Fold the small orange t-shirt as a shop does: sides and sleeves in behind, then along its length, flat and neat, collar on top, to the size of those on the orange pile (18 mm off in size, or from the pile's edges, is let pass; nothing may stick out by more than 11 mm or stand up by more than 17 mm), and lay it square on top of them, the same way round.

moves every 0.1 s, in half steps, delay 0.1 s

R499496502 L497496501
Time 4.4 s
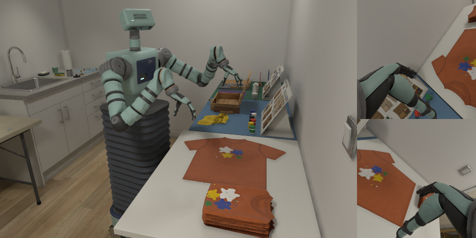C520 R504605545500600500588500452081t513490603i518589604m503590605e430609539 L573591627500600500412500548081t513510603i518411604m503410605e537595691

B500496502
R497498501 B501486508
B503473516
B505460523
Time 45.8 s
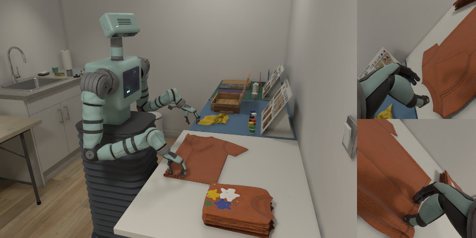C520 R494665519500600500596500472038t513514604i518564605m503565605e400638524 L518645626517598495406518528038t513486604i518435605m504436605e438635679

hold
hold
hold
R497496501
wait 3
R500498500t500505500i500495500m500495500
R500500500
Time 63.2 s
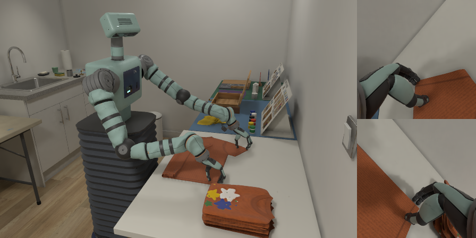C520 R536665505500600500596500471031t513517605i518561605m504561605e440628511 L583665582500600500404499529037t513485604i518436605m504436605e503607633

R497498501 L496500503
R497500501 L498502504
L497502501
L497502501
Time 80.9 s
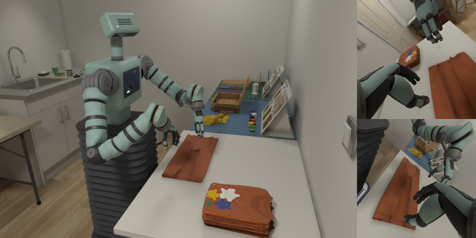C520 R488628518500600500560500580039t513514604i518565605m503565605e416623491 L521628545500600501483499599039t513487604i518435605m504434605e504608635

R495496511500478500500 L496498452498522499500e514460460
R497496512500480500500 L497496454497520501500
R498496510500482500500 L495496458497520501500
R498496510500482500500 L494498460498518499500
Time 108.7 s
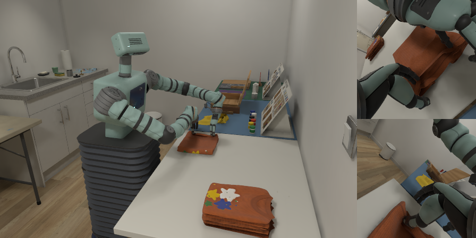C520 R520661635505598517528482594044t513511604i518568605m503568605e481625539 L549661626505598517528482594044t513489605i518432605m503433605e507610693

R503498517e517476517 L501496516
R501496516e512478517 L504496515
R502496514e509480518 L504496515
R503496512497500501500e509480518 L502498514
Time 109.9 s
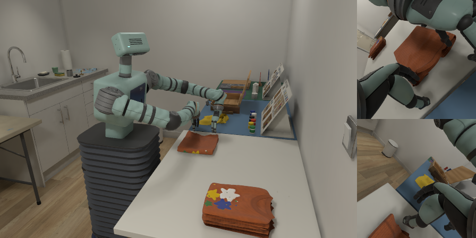C520 R522660643502599510529490595044t513511604i518568605m503568605e488612549 L552660634504599514528485595044t513489605i518432605m503433605e505608697

R497470501e512466508 L499472502497500501500
R497470501496500500500e510466507 L500470500497500501500
R496470500495500502500e509468509 L500470500496500503500
R496472498495500502500e507470508 L500474500
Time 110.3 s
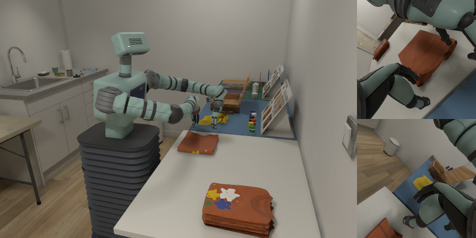C520 R522653643502600505529495596044t513511604i518568605m503568605e491604550 L552653635503599511528488595044t513489605i518432605m503433605e505605698

R498482499e504482506 L498482499
L496490498498500499500
hold
L498496499
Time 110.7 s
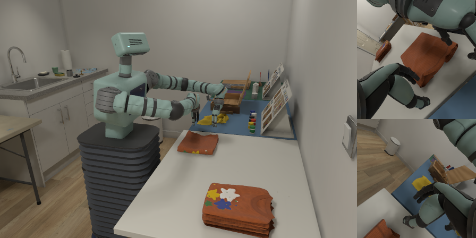C520 R522651644501600503529497596044t513511604i518568605m503568605e492600551 L552651635503599510529490595044t513489605i518432605m503433605e506604699

R495494496t500503500i500497500m500497500 Lt500502500i500497500m500497500
R491486481500504500500t500505500i500492500m500495500e507482481 L498494495t500508500i500492500m500492500
R487480465500508500500t500505500i500495500m500495500e511472463 L499490493t500513500i500487500m500487500
R485476457500508500500t500505500i500495500m500495500 L498488490t500516499i500484499m500484500
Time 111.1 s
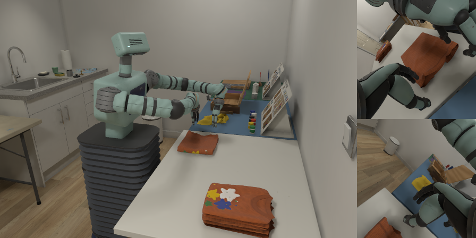C520 R521649641501600503531497595037t513514604i518563605m503564605e493598549 L553650634503599510529490595054t513494605i518427605m503427605e506604699

R485476456499510502500t500504500i500496500m500495500 L497488488497500501500t500514498m500485500
R485476456497510501500t500504500i500496500m500496500 L496488489
R485476456497510501500t500504500 L496490489i500496499
R484476453499510502500t500507499i500496499m500498499 L496490489
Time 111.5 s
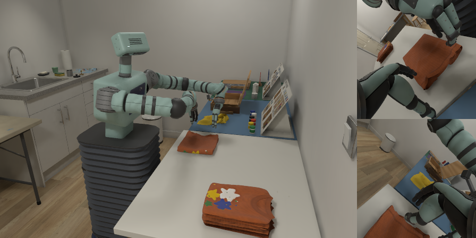C520 R518645631501600502538497593027t513519604i518558605m503559605e495593538 L552648632502600508529491595081t512509603i518413604m503411605e506603698

R485476451499510502500t500501500i500499500m500499500 L495488487498500499500i500498500
R485474447499510502500t500505499i500497500m500498500 L492488485497500501500
R486476445497510501500t500499501i500501501m500500501 L492490485
R487476443497512501500m500501500 L492492485498500499500
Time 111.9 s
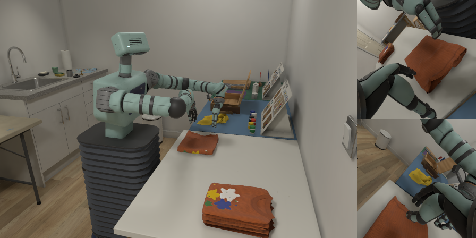C520 R516640620501600502545498589021t513523604i518556605m503557605e495588527 L552647629502600507529493596081t512510603i518410604m503410605e507603697

R486478440497512501500i500502500m500501500 L490494484498500499500
R487478439497512501500t500499500 L489494482497500501500
R487478434499514502500 L487494481
R486480431500518500500 L486496478497500501500
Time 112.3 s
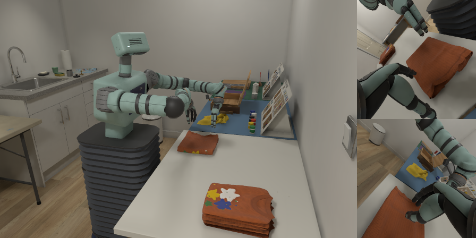C520 R514635607500600501554499584024t513521605i518558605m503558605e492584515 L550646626502600506529494596081t512510603i518411604m503410605e508603696

R487480428498524499500 L483498474
R490480422499526502500 L478498472
R490480418499526502500 L472498469497500501500
R492480413500528500500 L470498466
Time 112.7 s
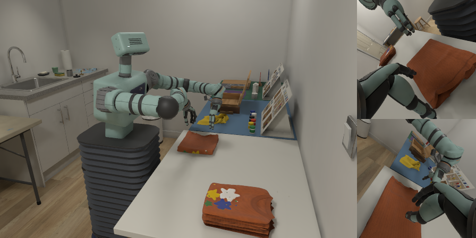C520 R512631590500600501568499573024t513521605i518558605m503558605e487579501 L546646620501600504529495596081t512510603i518411604m503410605e508604695

R495480412500528500500 L469500463
R495482412497528501500 L467500462497500501500
R497484412497528501500 L466502464
R498486415500528500500 L469502468497500501500
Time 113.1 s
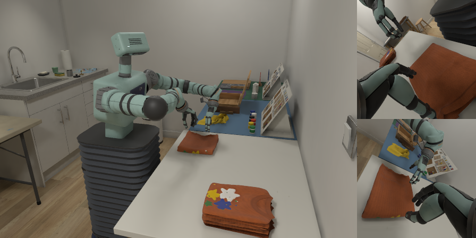C520 R511628571500600500582499557024t513521605i518558605m503558605e476575487 L540647612500600503529497596081t512510603i518411604m503410605e509607693

R500488416500528500500 L470502470
R503492422499528502500 L474502475497500501500
R504494431499528502500 L478502481e498520490
R504496435499526502500 L480504486e497520492
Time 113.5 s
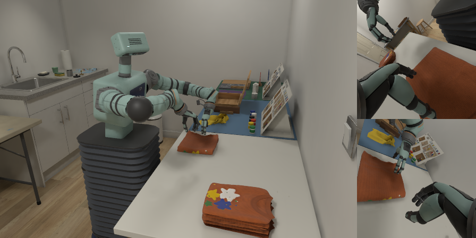C520 R512626553500600501592500538024t513521605i518558605m503558605e464572476 L534648606500600501529499596081t512510603i518411604m503410605e510609691

R504498440498526504500 L485506489498500499500e501512494
R507498443498524504500 L487508490
R508496446499524502500 L486508491
R506498450499524502500 L486508491
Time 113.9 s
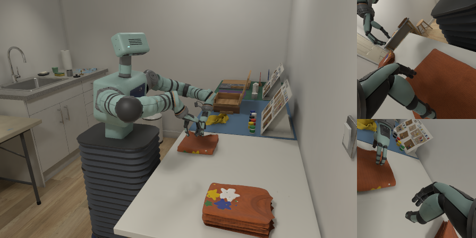C520 R514626539498600501598502520024t513521605i518558605m503558605e456570471 L531650603500600500529500596081t512510603i518411604m503410605e509612690

R504498453498522504500 L488510492
R505498456498520504500 L487510494
R509500458499520502500 L489512495
R508500460499520502500 L491512496
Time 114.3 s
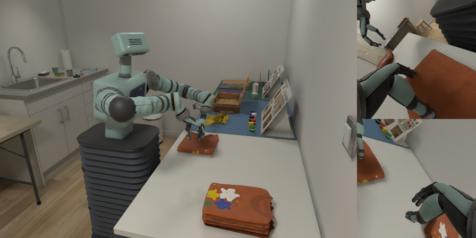C520 R515626529496600501600504503024t513521605i518558605m503558605e450569468 L528653601500600500529500596081t512510603i518411604m503410605e509614689

R506500463498518504500 L491512496
R507500466498518504500 L490512498
R508502468501518503500 L492512498
R507502470499518502500 L494512499
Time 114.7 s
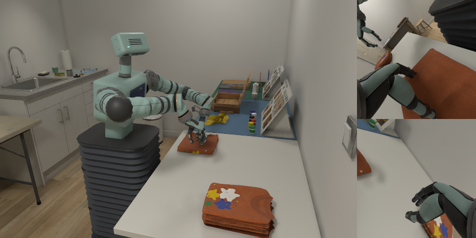C520 R517627521493600502599507488024t513521605i518558605m503558605e448568467 L527656600500600500529500596081t512510603i518411604m503410605e508616689

R506502472499516502500 L496512500
R510502474499516502500 L495512502
R508502477499516502500 L495510502
R504500486 L496504500
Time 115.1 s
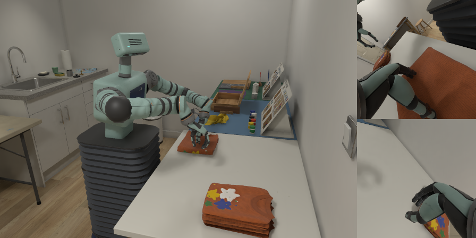C520 R520628514492600503597509476024t513521605i518558605m503558605e448568467 L526659600500600500529500596081t512510603i518411604m503410605e507618688

R500498496500502500500
R497498501 L497498501
hold
hold
hold
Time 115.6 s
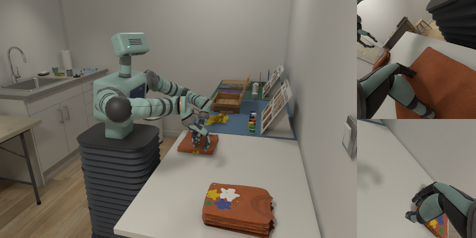C520 R520628513492600503596509473024t513521605i518558605m503558605e448568467 L526660600500600500529500596081t512510603i518411604m503410605e507619688

L499498502
R498496504
hold
R499498502
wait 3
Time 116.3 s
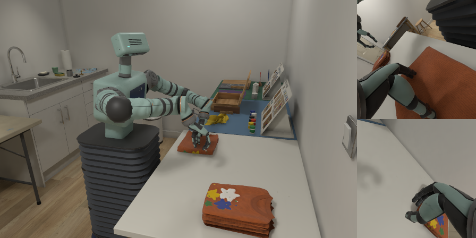C520 R520629513492600503596509473024t513521605i518558605m503558605e448568467 L526660600500600500529500596081t512510603i518411604m503410605e506619689

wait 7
L499500502
L499508502
L497514501
L497514501
L498512499
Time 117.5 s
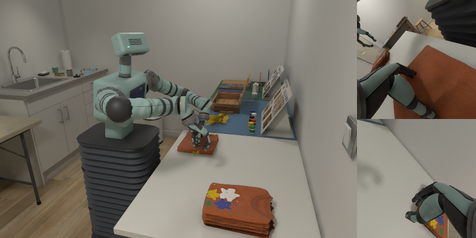C520 R520629513492600503596509473024t513521605i518558605m503558605e448568467 L526662600500600500529500596081t512510603i518411604m503410605e506620688

L500506500
L499502502
hold
L497500501
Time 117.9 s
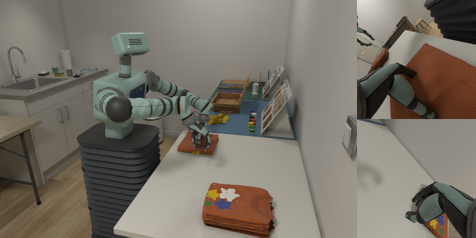C520 R520629513492600503596509473024t513521605i518558605m503558605e448568467 L526665600500600500529500596081t512510603i518411604m503410605e505621688

Lm501501500
L500502500
hold
L497500501
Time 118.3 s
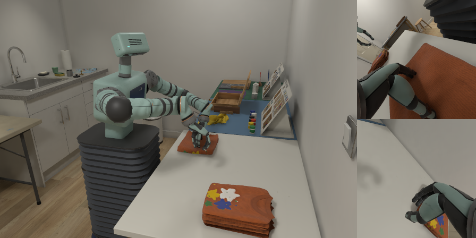C520 R520629513492600503596509473024t513521605i518558605m503558605e448568467 L526665600500600500529500596081t512510603i518411604m504410605e505621688

hold
hold
L499500502m500501500
hold
L497500501
hold
hold
hold
Lm500501501
hold
hold
hold
Lm500502500
hold
hold
hold
hold
hold
Lm500502501
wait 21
L498502499500498500500
L499502497497496501500
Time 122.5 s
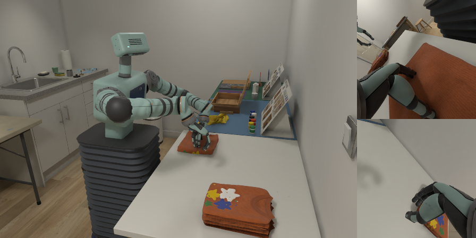C520 R520629513492600503596509473024t513521605i518558605m503558605e448568467 L526665600500600500529500596081t512510603i518411604m503410605e505622688

L499500497497496501500i501500500
L499500497497494501500m500501500
L499500493497492501500
L500500491499488502500t501500500
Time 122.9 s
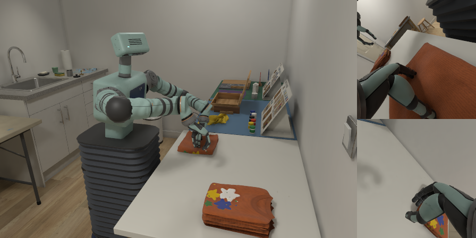C520 R520628514492600503596509473024t513521605i518558605m503558605e448568467 L526666600499600497525503597081t512511603i518411604m504412606e504623689

L500500491500484500500
L498500490500482500500i499500500m499499500
L497500488500480500500
L498502486500478500500t501499500i499499500
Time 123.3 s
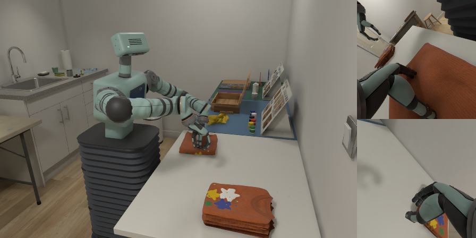C520 R520629514492600503596509473024t513521605i518558605m503558605e448568467 L526666598499600496515504599081t513511603i518411604m504412605e503624688

L499500484501478498500m499499500
L501500485501480498500
L500500482500480500500t501498500m499498500
L500500482500480500500t500497500
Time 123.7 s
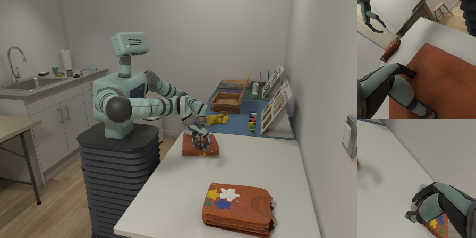C520 R520628514492600503596509473024t513521605i518558605m503558605e448568467 L526666594500600496499504600081t513510603i518412604m504411605e503625687

L500500482500482500500t501497500
L499500484500484500500t501496501i500498499
L500500482500484500500t501496501
L501500485500486500500t501497501
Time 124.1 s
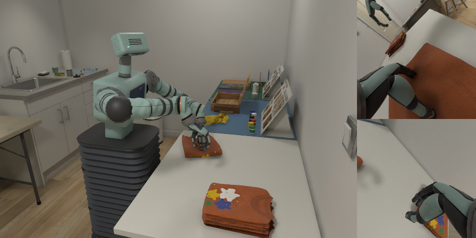C520 R520628514492600503596509473024t513521605i518558605m503558605e448568467 L527666591500600496485504599081t513508603i517412604m503411605e503628685

L500500491i501498499m500498500
Li501497499
hold
hold
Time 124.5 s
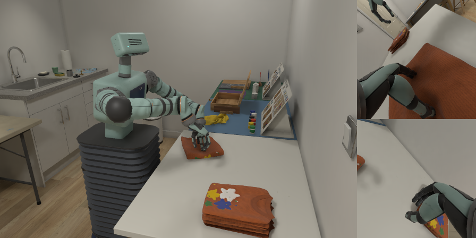C520 R520629513492600503596509473024t513521605i518558605m503558605e448568467 L527666588501600496480504598081t513507603i518412605m503410605e503629683

hold
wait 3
Lt500498500i500501500
Lm500501500
hold
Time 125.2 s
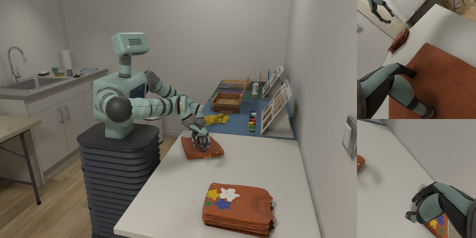C520 R520628514492600503596509473024t513521605i518558605m503558605e448568467 L527666589501600496479504598081t513506603i518411604m503410605e503629683

hold
hold
Li500497499
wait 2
Li500498499
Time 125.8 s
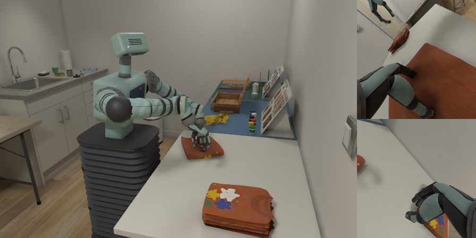C520 R520628513492600503596509473024t513521605i518558605m503558605e448568467 L527666588501600496479504598081t513506603i518411604m503410605e503629683

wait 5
Lm500500501
hold
hold
Li500497498
Li500497498
Li500497498
Li500497498m501501500
Li500497498
Li500497498
Li500496498
Li501496498m500501500
Li501495498
Li501495498
Lt501499501i500496498
Li500497498
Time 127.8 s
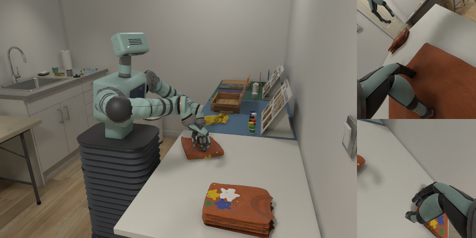C520 R520628513492600503596509473024t513521605i518558605m503558605e448568467 L527666588501600496479504598081t513506603i518409603m504410605e503629683

Li500501500m500501500
Li500501500
Li500501500
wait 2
Li500497499
hold
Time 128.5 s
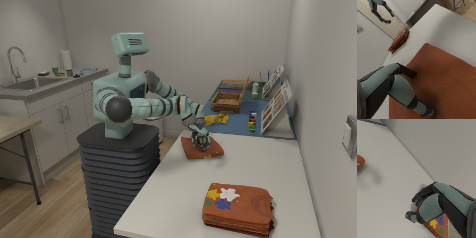C520 R520629513492600503596509473024t513521605i518558605m503558605e448568467 L527666588501600496479504598081t514506604i518413605m504411605e503629683

Li500497499
Lt500500499i500497499
hold
hold
